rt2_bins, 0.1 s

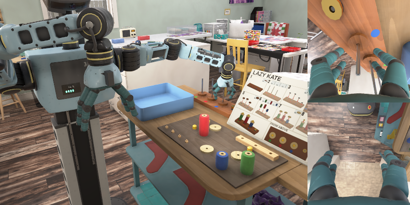R 508 -43 1154, 0 0 -100, 0 100 0, 112, tips 19 -66 131, 19 66 131, -19 66 131, -19 -66 131. L 120 790 902, -31 21 -93, -54 -84 0, 66, tips 18 41 132, 19 -42 131, -19 -40 131, -19 41 131. Base. Camera 1049 -229 1408, -80 48 -37, 53 85 -5

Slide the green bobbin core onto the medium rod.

0 128 128 128 128 128 128 0 128 128 128 128 128 128 128 128 128 128 128 128 132 125 146 127 128 126 104 128 128 128 128 128 128 128 128 128 128 128 128 128 128 128
